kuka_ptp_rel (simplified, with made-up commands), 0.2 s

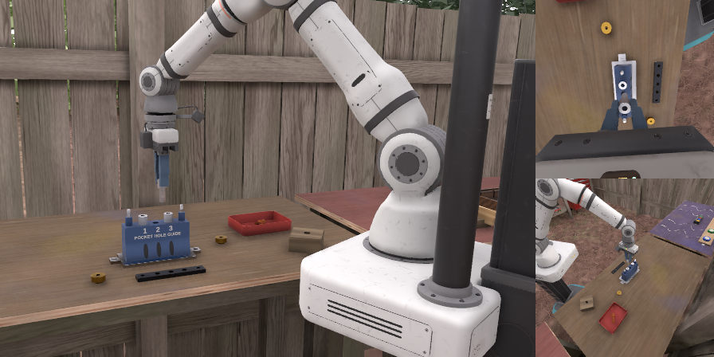R joints -10 36 92 0 53 -58, 630 101 187, -1 -1 -100, -93 37 1, 19. Torso joints 554. Base. Camera -348 886 469, 63 -75 -21, -76 -65 3

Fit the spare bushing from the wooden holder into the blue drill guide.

PTP_REL {A1 -0.71, A2 2.52, A3 -0.78, A4 0.18, A5 -1.90, A6 2.21}
GRIP(8.9)
